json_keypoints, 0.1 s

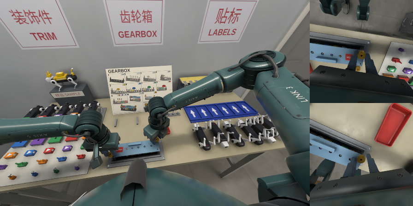R 359 -56 80, 0 0 -100, 61 -79 0, 31. L 322 151 81, 0 0 -100, 8 100 0, 22. Base. Head -8 42. Camera 112 -12 535, 74 -10 -67, -14 -99 0
{"right": {"points": [359.2, -56.0, 200.1, 343.8, -35.2, 80.2, 375.1, -76.0, 80.1]}, "left": {"points": [322.2, 150.7, 201.2, 323.9, 172.2, 81.3, 320.6, 129.8, 81.1]}, "base": [0.0, 0.0, 0.000], "head": [-0.139, 0.731]}

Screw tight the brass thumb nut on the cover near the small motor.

{"right": {"points": [359.4, -56.1, 200.1, 350.3, -51.0, 80.1, 368.6, -60.2, 80.1]}, "left": {"points": [322.2, 151.7, 201.2, 328.1, 160.3, 81.2, 316.7, 143.8, 81.2]}, "base": [-0.1, 0.1, 0.000], "head": [-0.140, 0.729]}
